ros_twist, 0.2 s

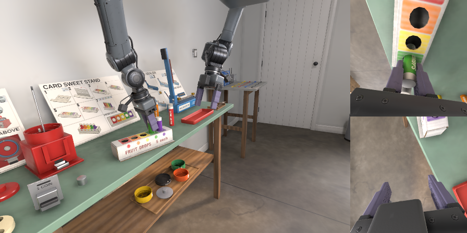R 111 136 994, 13 31 -94, 93 -38 0, 78. L 282 289 928, -11 -25 -96, 92 -38 0, 24. Base. Camera -160 842 1176, 49 -82 -29, -87 -50 -6

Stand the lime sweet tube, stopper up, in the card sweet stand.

right_twist: {linear: {x: 0.000, y: 0.000, z: 0.000}, angular: {x: 0.00, y: 0.00, z: 0.00}}
right_gripper: {position: 0.078}
left_twist: {linear: {x: 0.000, y: 0.000, z: 0.000}, angular: {x: 0.00, y: 0.00, z: 0.00}}
left_gripper: {position: 0.052}
cmd_vel: {linear: {x: 0.000, y: 0.000}, angular: {z: 0.00}}
